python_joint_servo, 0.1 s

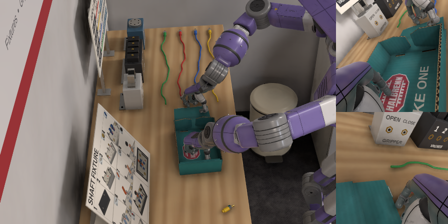R joints 108 26 -109 90 54 -69 111, 571 -78 1, -5 20 -98, 84 -52 -15, 31, tips 15 15 108, 16 79 108, 6 43 74, -10 40 66. L joints -50 135 41 102 66 -17 39, 528 167 16, 0 0 -100, -80 60 0, 47, tips 14 -4 123, 15 -89 124, 6 -43 75, -9 -40 66. Torso joints 456. Base. Camera 334 1500 1498, 16 -71 -68, -99 -16 -6
right.servo_j([1.892, 0.456, -1.896, 1.565, 0.950, -1.202, 1.944])
right.gripper.move(0.031)
right.move_thumb(0.015, 0.015, 0.108)
right.move_index(0.016, 0.079, 0.108)
right.move_middle(0.006, 0.043, 0.074)
right.move_ring(-0.010, 0.040, 0.066)
left.servo_j([-0.877, 2.362, 0.707, 1.784, 1.152, -0.295, 0.687])
left.gripper.move(0.047)
left.move_thumb(0.014, -0.004, 0.123)
left.move_index(0.015, -0.089, 0.124)
left.move_middle(0.006, -0.043, 0.075)
left.move_ring(-0.009, -0.040, 0.066)
torso.move(0.456)
base.move(0.000, 0.000, 0.000)

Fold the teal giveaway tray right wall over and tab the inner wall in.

right.servo_j([1.888, 0.432, -1.890, 1.553, 0.955, -1.213, 1.949])
right.move_index(0.016, 0.079, 0.109)
right.move_middle(0.006, 0.044, 0.074)
left.servo_j([-0.920, 2.352, 0.714, 1.765, 1.111, -0.278, 0.695])
left.gripper.move(0.046)
left.move_thumb(0.013, -0.004, 0.124)
left.move_index(0.017, -0.086, 0.125)
torso.move(0.455)
